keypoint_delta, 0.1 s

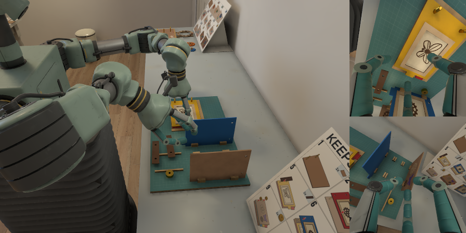R 22 445 498, 72 70 5, 7 0 -100, 27, tips 0 -21 146, 19 11 147, -18 10 146. L 0 564 747, 1 100 -2, 47 1 88, 85, tips 0 55 147, 42 -24 147, -42 -24 147. Base. Camera 626, -1 62 79, 100 2 0

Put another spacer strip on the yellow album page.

R500500500500500505500500496i500500500m500500500 L488504471510501467492500526t500492500i490506491m511506491 B500500500
